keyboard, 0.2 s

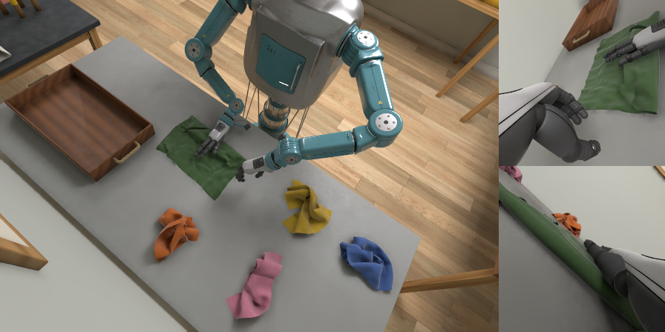R -44 1029 621, -27 88 -39, -53 -47 -70, 29, tips 55 104 74, 27 143 97, 5 153 102. L 111 904 448, 1 100 1, 99 -1 14, 40, tips 15 -20 124, 21 -74 125, 4 -75 126. Base. Camera 1792, 10 87 48, 99 -12 0

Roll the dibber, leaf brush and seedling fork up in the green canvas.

R> a2 s4 thumb 1 0 0
